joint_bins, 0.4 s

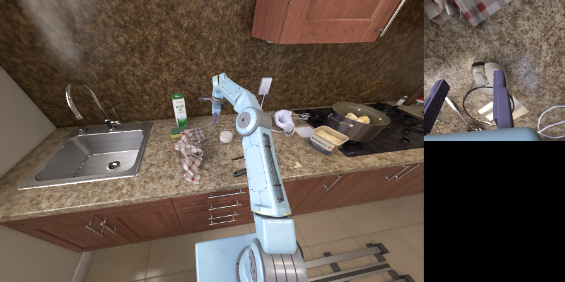R joints 9 56 35 40 -52 104 79, 739 52 1064, 3 17 -98, 99 -16 0, 60. Torso joints 509. Base. Head -9 41. Camera 23 172 1504, 74 -11 -66, -15 -99 0

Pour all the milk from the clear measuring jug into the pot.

126 125 124 135 125 125 134 163 128 128 128 128 128 128
